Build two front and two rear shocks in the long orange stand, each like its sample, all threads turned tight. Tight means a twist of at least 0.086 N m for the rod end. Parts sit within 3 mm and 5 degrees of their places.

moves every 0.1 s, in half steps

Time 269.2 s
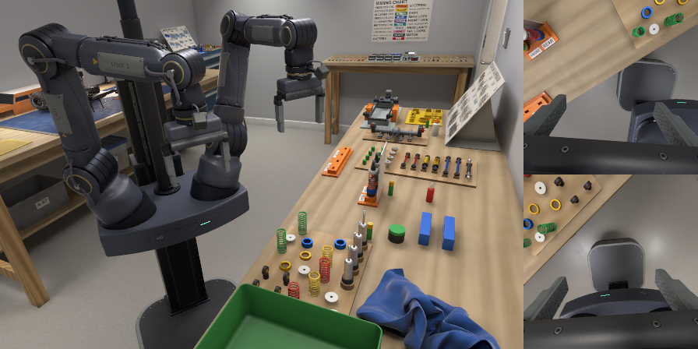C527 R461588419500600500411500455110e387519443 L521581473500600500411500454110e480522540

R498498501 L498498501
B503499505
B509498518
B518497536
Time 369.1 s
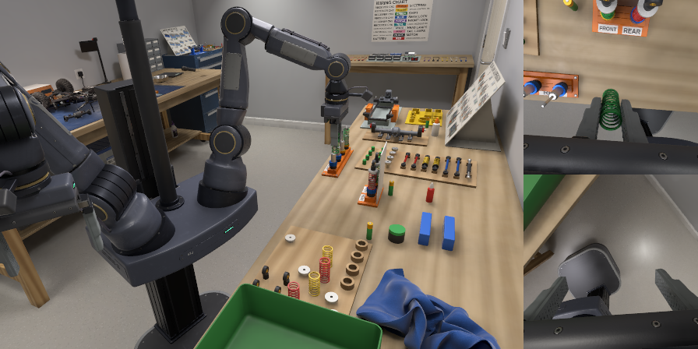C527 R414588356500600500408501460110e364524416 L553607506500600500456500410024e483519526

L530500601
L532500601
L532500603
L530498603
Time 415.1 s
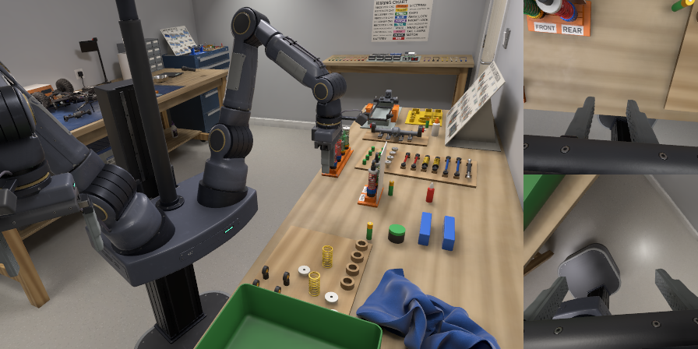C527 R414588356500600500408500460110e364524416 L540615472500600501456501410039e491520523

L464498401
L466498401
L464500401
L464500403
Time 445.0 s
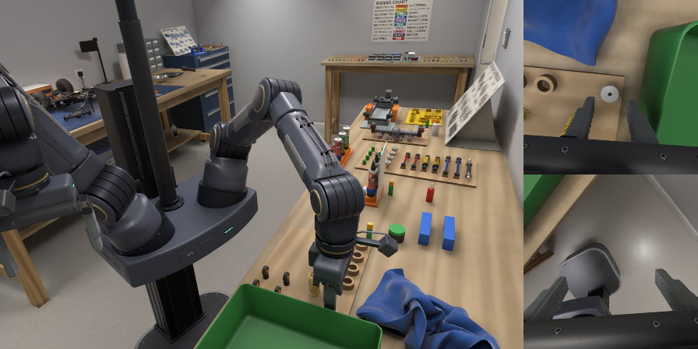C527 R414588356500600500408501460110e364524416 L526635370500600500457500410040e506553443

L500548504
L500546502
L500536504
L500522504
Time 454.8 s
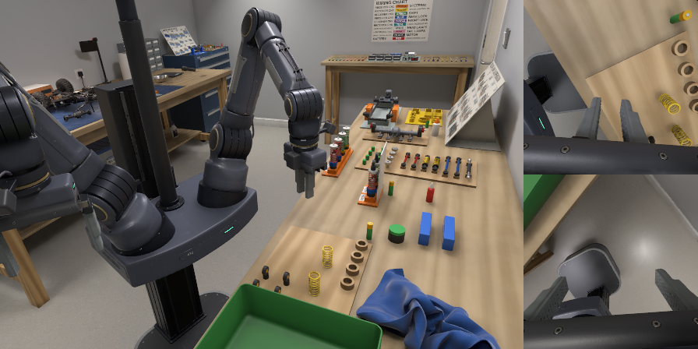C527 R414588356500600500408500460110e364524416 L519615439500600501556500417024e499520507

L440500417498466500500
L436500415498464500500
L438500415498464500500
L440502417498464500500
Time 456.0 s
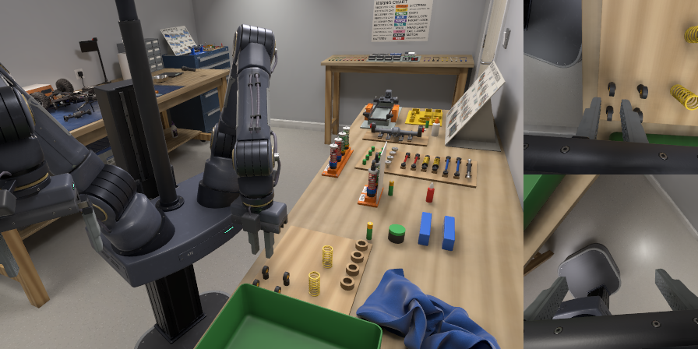C527 R414588356500600500408501460110e364524416 L492629402501600500589500455024e494527468

hold
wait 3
L502498506
hold
hold
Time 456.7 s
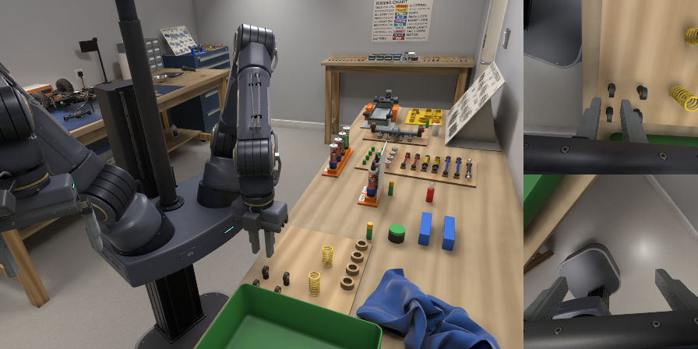C527 R414588356500600500408501460110e364524416 L493628402501600500589500454024e494527468

hold
L502512502
L504528502500498502500
L502544502
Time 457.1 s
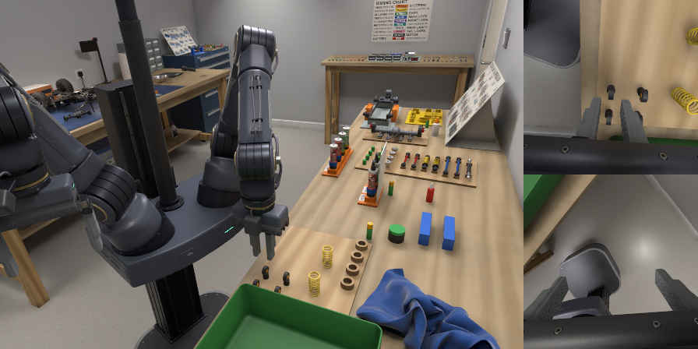C527 R414588356500600500408501460110e364524416 L493631402500600500589500455024e494528466

L500550502
L500542502
L500530504
L500516502
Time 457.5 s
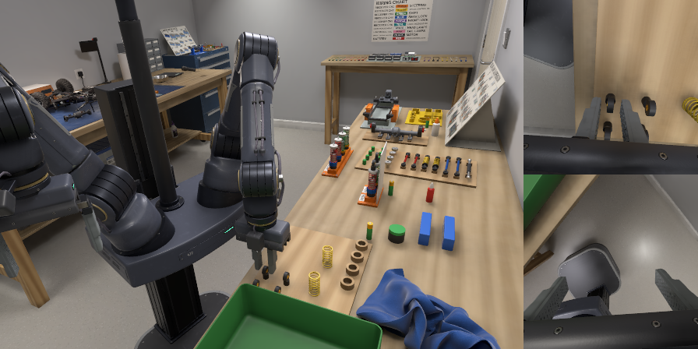C527 R414588356500600500408501460110e364524416 L493641402500600500589501455024e495531461

L500508502
hold
hold
L500498502500500500476
hold
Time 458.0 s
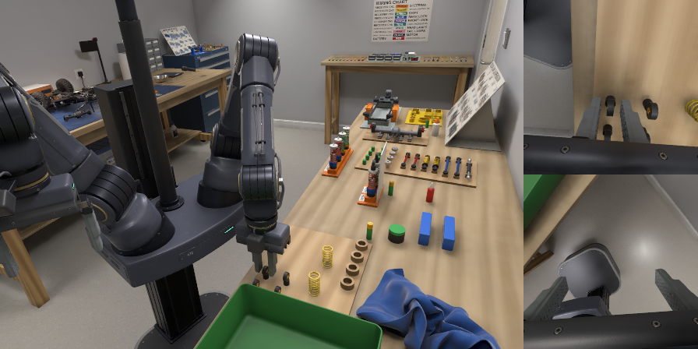C527 R414588356500600500408501460110e364524416 L493642402500600500589500455024e495532461

hold
hold
hold
hold
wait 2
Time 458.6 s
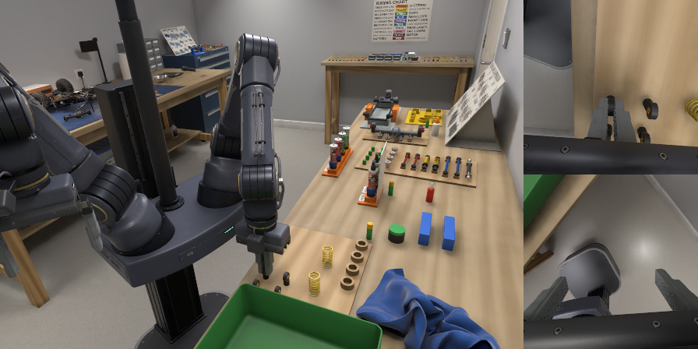C527 R414588356500600500408501460110e364524416 L493642402500600500589500455007e495532461

L500482504
L500460504
L502434504
L504416508498498500500
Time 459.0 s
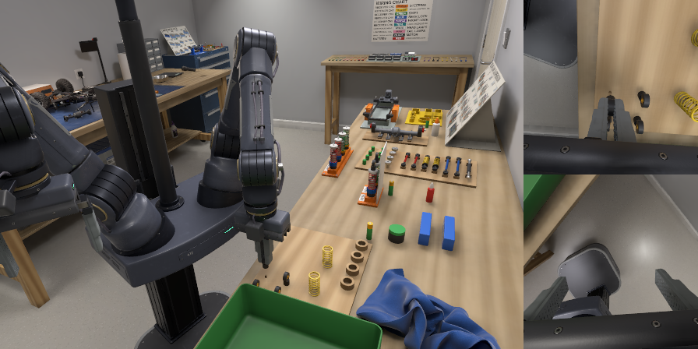C527 R414588356500600500408501460110e364524416 L493631402500600500590500455007e494529465

L514406524500494500500
L525410542500490500500
L539424559500482500500
L547442573502476500500
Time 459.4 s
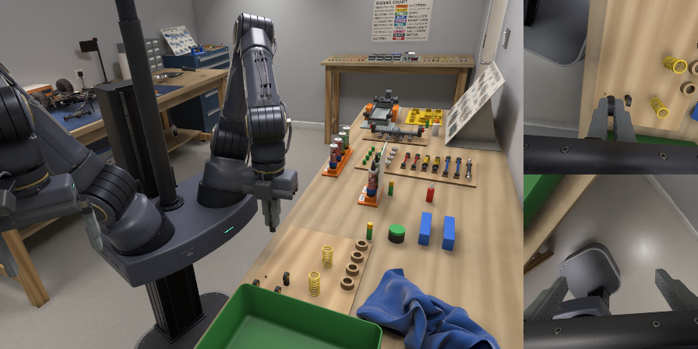C527 R414588356500600500408501460110e364524416 L500614412500600499594500465007e494522481

L552458581502474500500
L556472585500472500500
L558482589500470500500
L558488589502470500500
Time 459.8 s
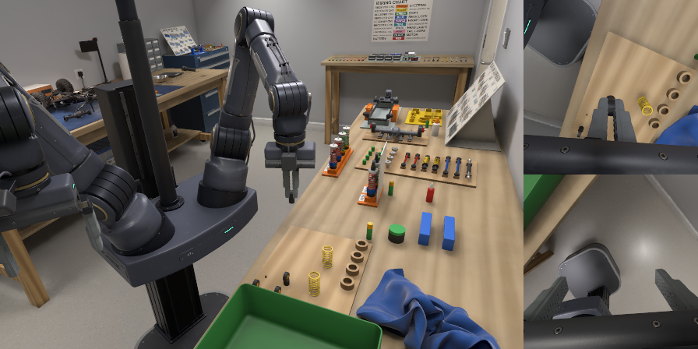C527 R414588356500600500408501460110e364524416 L513608431500600499599500486007e494519499

L558494587502472498500
L558498589500472498500
L558498589500472500500
L558498589500472500500
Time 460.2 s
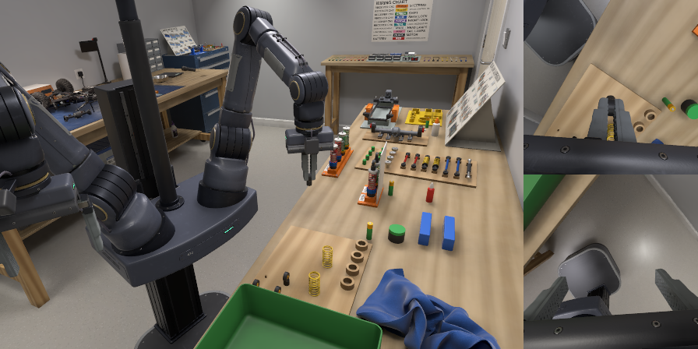C527 R414588356500600500408501460110e364524416 L526607450500600499600500508007e493519513

L558500589500470500500
L556500589502470500500
L554498589502472500500
L552498593500472498500
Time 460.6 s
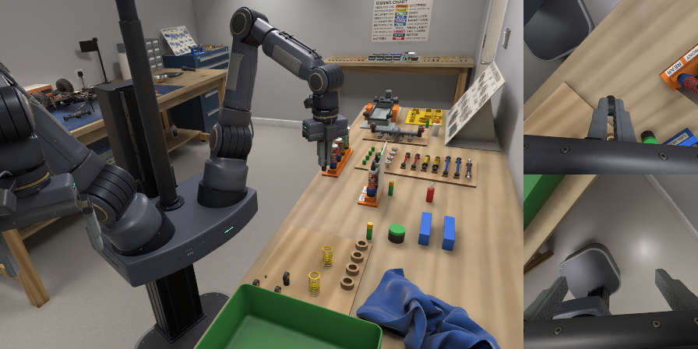C527 R414588356500600500408501460110e364524416 L538607470500600500595501530007e490520523

L548500595500472498500
L542500595502472500500
L540498597502472500500
L538498601500470500500
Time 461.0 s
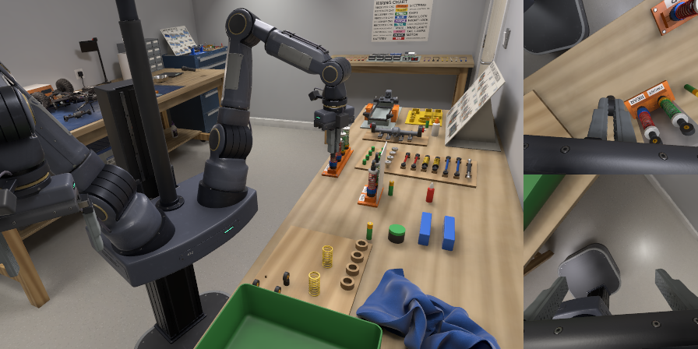C527 R414588356500600500408501460110e364524416 L548608491500600500586501550007e486521529

L534500599500470498500
L534500603502472498500
L534498601502472500500
L532498601500470500500
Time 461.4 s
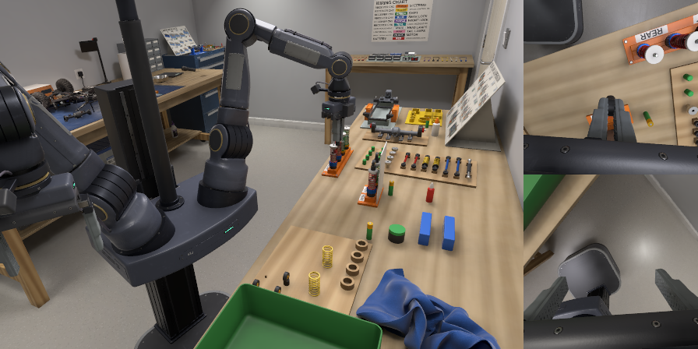C527 R414588356500600500408501460110e364524416 L555607513500600500573500568007e484521530

L532500601500470500500
L532500601500472500500
L534500599502472500500
L534500599502472498500
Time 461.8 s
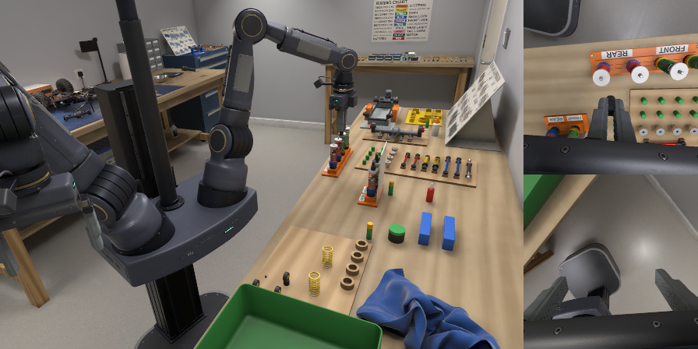C527 R414588356500600500408501460110e364524416 L563608535500600500556500583007e490520524

L532500599500472498500
L532498603500470500500
L532498599500474500500
L532500597502480500500
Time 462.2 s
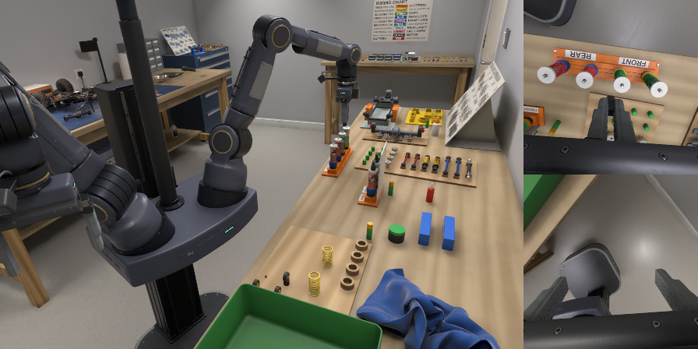C527 R414588356500600500408501460110e364524416 L571607557500600499538501593007e506525517

L528500591502486498500
L524500580500490498500
L519498560
L511500534500498500500
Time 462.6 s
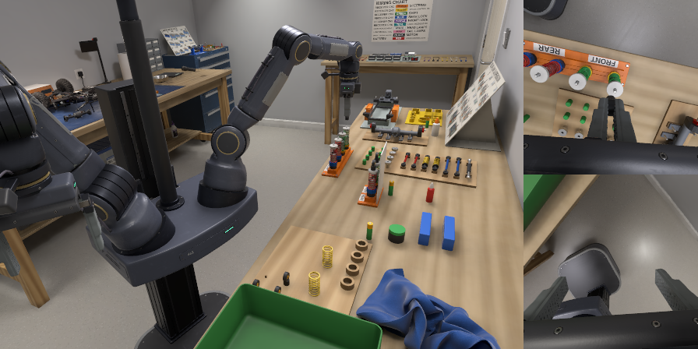C527 R414588356500600500408500460110e364524416 L576608573500600499532501595007e520534519

L504498516
hold
hold
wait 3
L496500498
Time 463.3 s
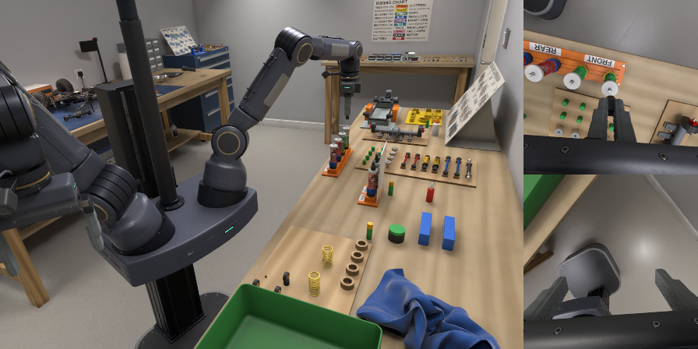C527 R414588356500600500408500460110e364524416 L576608574500600500532500595007e522535520

hold
L496498498
hold
hold
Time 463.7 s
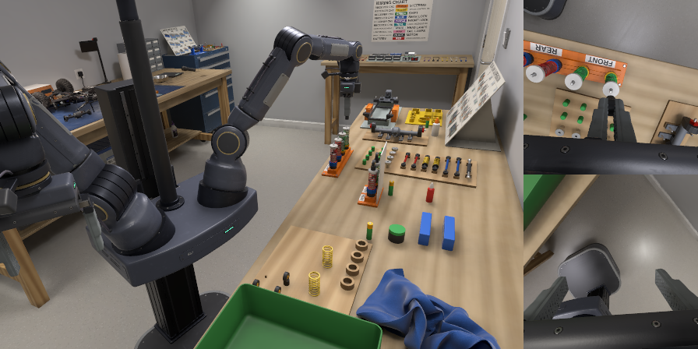C527 R414588356500600500408500460110e364524416 L576608574500600500532500595007e521535520

hold
L498512500
L498526502
L498532502
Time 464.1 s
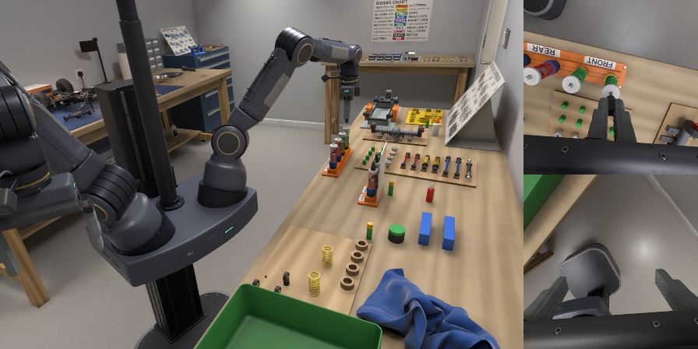C527 R414588356500600500408500460110e364524416 L576612574500600500532500595007e522535520

L498528500
L498520500
L498512500
L498506500
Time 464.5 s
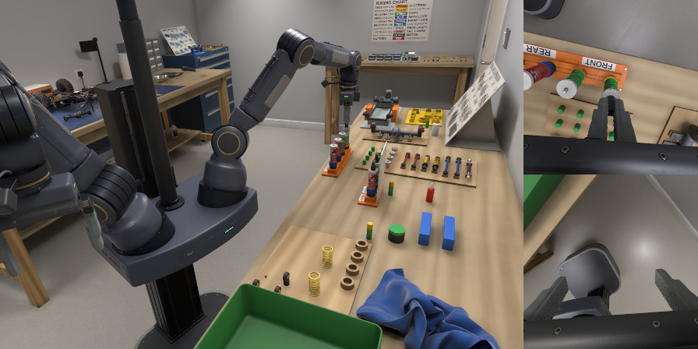C527 R414588356500600500408500460110e364524416 L576616574500600500532500595007e523536520

hold
hold
L498502500500544500500
L498502500500588500500
L498502500500602500500
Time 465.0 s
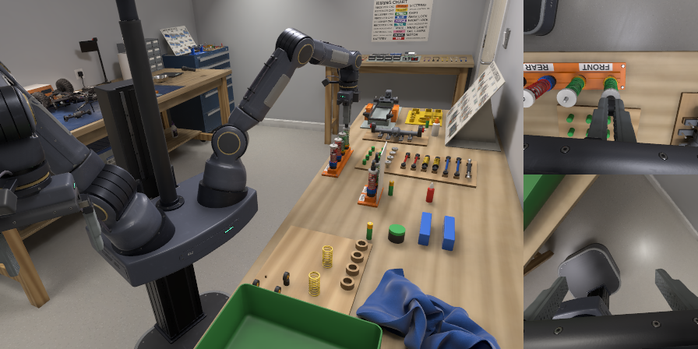C527 R414588356500600500408500460110e364524416 L576616574500600500559500580007e522536521

L498502500500606500500
L498502500500604500500
L498502500500602500500
L498502500498604500500
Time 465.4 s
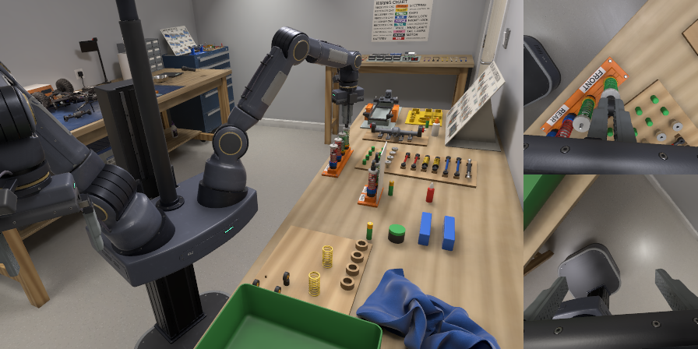C527 R414588356500600500408500460110e364524416 L576616574500600501599499515007e519535524

L496502500500606502500
L496502500500604502500
L496502500500606500500
L496502500500606500500
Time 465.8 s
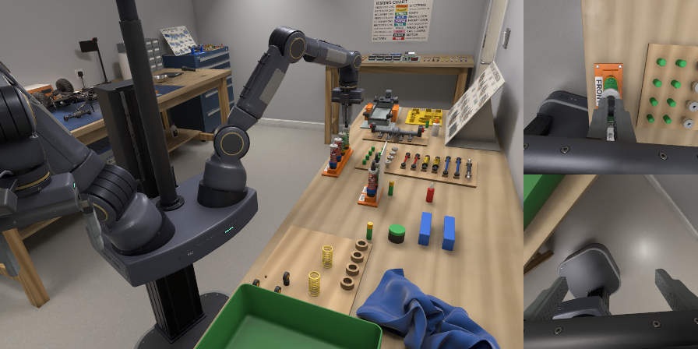C527 R414588356500600500408500460110e364524416 L576616574501600500580499441007e517534527

L498502500500606502500
L498502500500602502500
L496502500500606502500
L496502500500606500500
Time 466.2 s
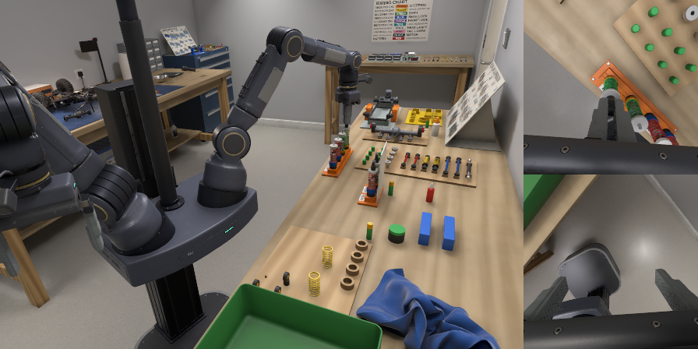C527 R414588356500600500408500460110e364524416 L576616574501600500514500401007e516534529

L496502500500604500500
L496502502500604502500
L498502502502604502500
L498502500502606500500
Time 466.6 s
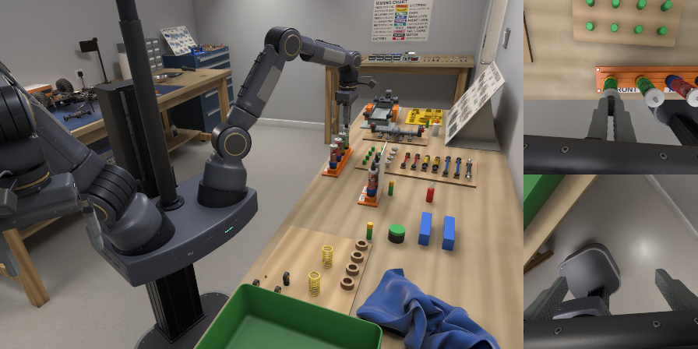C527 R414588356500600500408500460110e364524416 L576616574500600500440500420007e514534532

L496502502500606500500
L496502502500606500500
L498502502502604500500
L498502500502606500500
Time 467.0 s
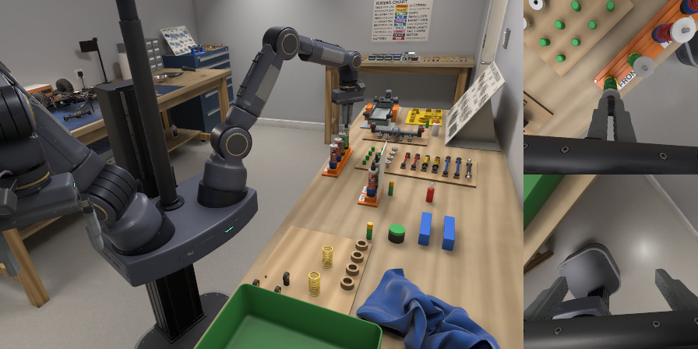C527 R414588356500600500408500460110e364524416 L576616574500600500401500486007e513534534

L498502502502598500500
L498502502500560500500
hold
hold
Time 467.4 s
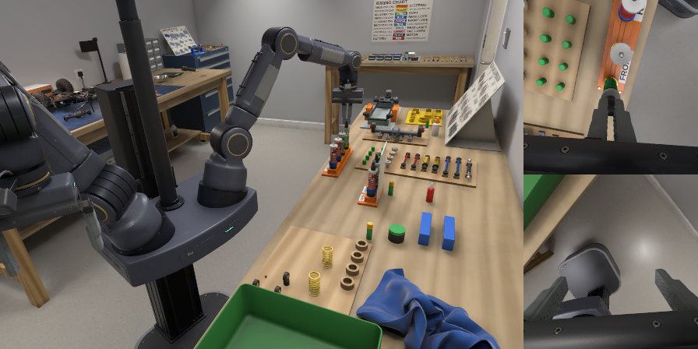C527 R414588356500600500408500460110e364524416 L576616574500600499405500532007e512534535

hold
L498502502502502500520
hold
L498502502500500500500
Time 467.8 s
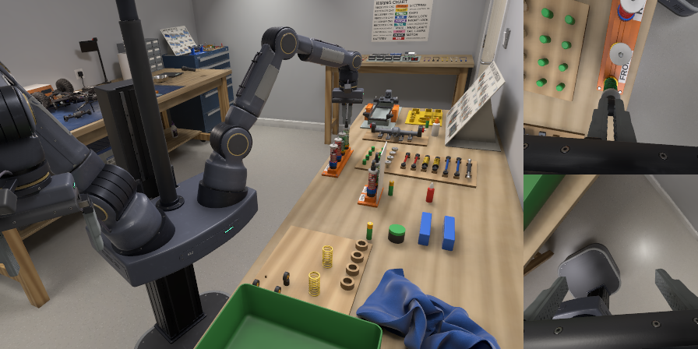C527 R414588356500600500408500460110e364524416 L576616574500600500406500533012e512534535

hold
hold
hold
L498498500500476500500
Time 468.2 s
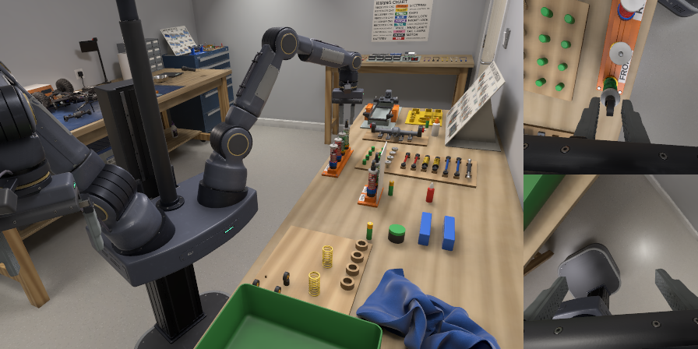C527 R414588356500600500408500460110e364524416 L576616574500600500405500531027e512534535

L498498500500434500500
L498498500500406500500
L500498498500398500500
L498498500500398500500
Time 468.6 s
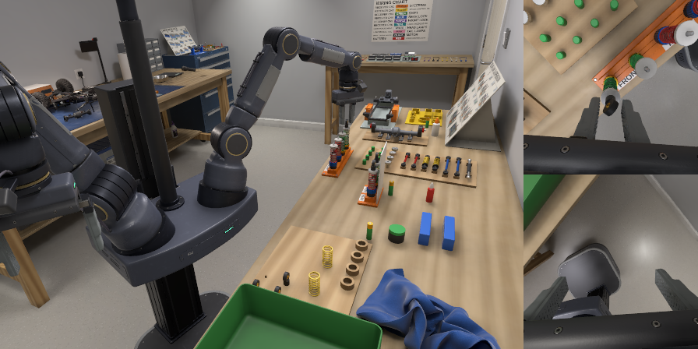C527 R414588356500600500408500460110e364524416 L576616574500600500407500463027e513534533

L498498500500398500500
L498498498500396500500
L498498500500398500500
L498498500500398500500
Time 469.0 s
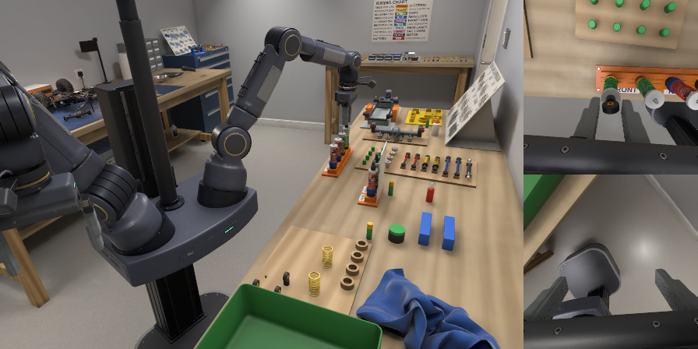C527 R414588356500600500408500460110e364524416 L576616574500600500461500408027e514534531

L498498500500398500500
L498498500500396500500
L498498500500396500500
L500498500500398500500
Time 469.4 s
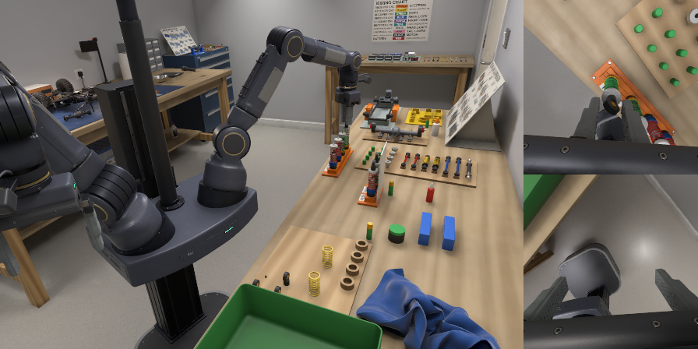C527 R414588356500600500408500460110e364524416 L576616574500600500538500407027e516534529

L500498500500398500500
L498500500500398500500
L498498500500396500500
L498498500500420500500
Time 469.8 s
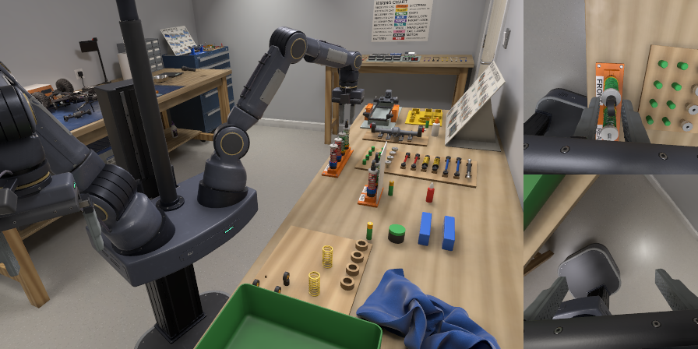C527 R414588356500600500408500460110e364524416 L576616574500600500591500459027e518534526

L498498500500462498500
hold
hold
L498498500500500500473
hold
